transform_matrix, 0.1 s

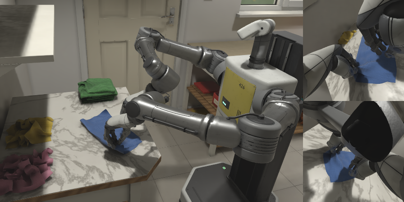R 609 18 865, 10 -3 -99, 95 -31 10, 5, tips 17 40 135, 25 61 136, 6 61 136, -11 62 131. L 684 94 843, 6 -4 -100, -84 54 -7, 0, tips 18 -46 132, 25 -59 135, 6 -58 134, -11 -54 132. Base. Camera 841 865 1457, -30 -82 -49, -95 32 5
right matrix: 0.309 0.946 0.098 0.609 0.951 -0.308 -0.030 0.018 0.001 0.102 -0.995 0.865; gripper: 0.005; thumb: 0.017 0.040 0.135; index: 0.025 0.061 0.136; middle: 0.006 0.061 0.136; ring: -0.011 0.062 0.131
left matrix: -0.546 -0.836 0.057 0.684 -0.838 0.544 -0.042 0.094 0.004 -0.071 -0.997 0.843; gripper: 0.000; thumb: 0.018 -0.046 0.132; index: 0.025 -0.059 0.135; middle: 0.006 -0.058 0.134; ring: -0.011 -0.054 0.132
base: 0.000 0.000 0.000

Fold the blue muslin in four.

right matrix: 0.331 0.940 0.085 0.615 0.944 -0.330 -0.028 0.002 0.002 0.089 -0.996 0.868; gripper: 0.012; thumb: 0.016 0.037 0.135; index: 0.025 0.064 0.136; middle: 0.006 0.064 0.135; ring: -0.011 0.064 0.131
left matrix: -0.546 -0.836 0.057 0.685 -0.838 0.544 -0.042 0.094 0.004 -0.071 -0.997 0.842; thumb: 0.018 -0.055 0.129; index: 0.024 -0.052 0.132; middle: 0.006 -0.057 0.134; ring: -0.011 -0.055 0.132
